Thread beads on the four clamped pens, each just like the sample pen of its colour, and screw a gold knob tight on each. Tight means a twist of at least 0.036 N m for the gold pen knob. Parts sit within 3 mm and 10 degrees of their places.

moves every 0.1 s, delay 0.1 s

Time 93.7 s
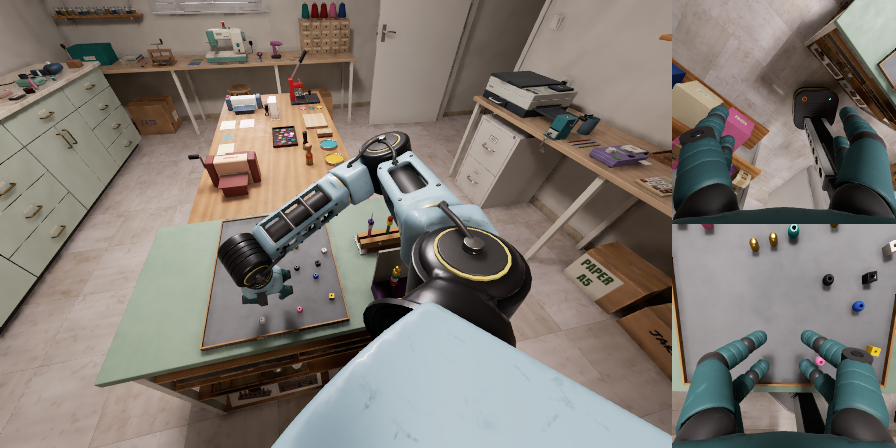C546 R458637321495596527597499523035t519475631i519525631m481525631r481475631e525563348 L382567215500600500558500581112t519566631i519434631m481434631r481566631e405539148 E446546

R487521484
R495514494
hold
hold
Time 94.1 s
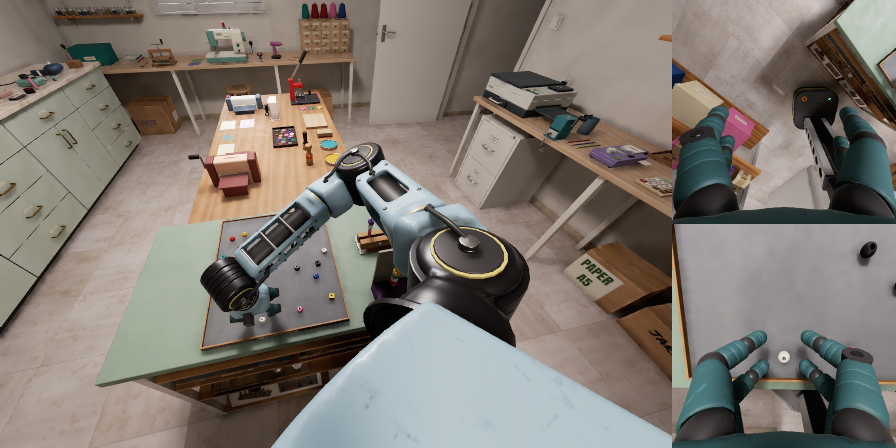C546 R452644315494597525597500523035t519475631i519525631m481525631r481475631e514567345 L382567215500600500558500581112t519566631i519434631m481434631r481566631e405540148 E446546

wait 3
R501500500
hold
R501501501
hold
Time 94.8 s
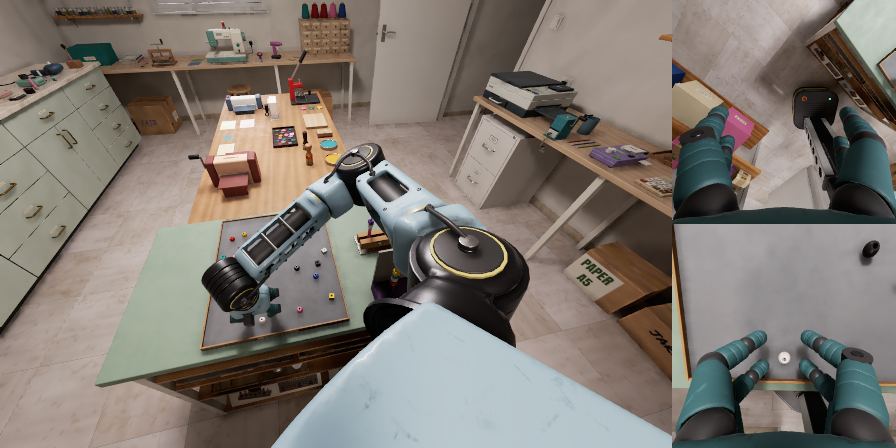C546 R452644315494597525597500523035t519475631i519525631m481525631r481475631e514567345 L382567215500600500558500581112t519566631i519434631m481434631r481566631e405540148 E446546

hold
hold
R501507500t500505500i500495500m500495500r500504500
R501513500
R501514500t500505500i500495500m500495500r500504500
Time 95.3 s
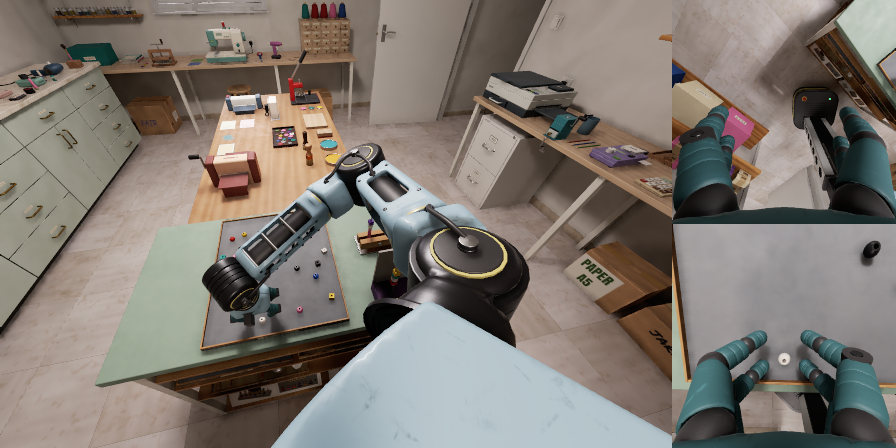C546 R452645315494597525597500523033t519476631i519524631m481524631r481475631e514568345 L382567215500600500558500581112t519566631i519434631m481434631r481566631e405540148 E446546

R502511500t500505500i500495500m500495500r500504500
Rt500505500i500495500m500495500r500504500
Rt500505500i500495500m500495500r500504500
Rt500505500i500495500m500495500r500504500
